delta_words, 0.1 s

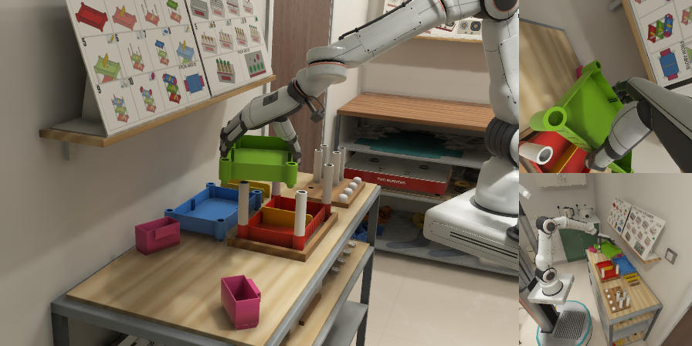R 22 425 1405, 1 92 40, -100 -1 6, 136, tips 21 -15 174, 30 160 169, 6 155 176, -17 155 170, -40 148 145. Base. Camera 667, 1 31 95, 100 -3 0

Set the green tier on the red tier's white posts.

R right 33 down 2 away 38 tipaway 1 cw 9 tipright 1 close 1t495524503i500479507m501482502r501489503l500500500 B500500500
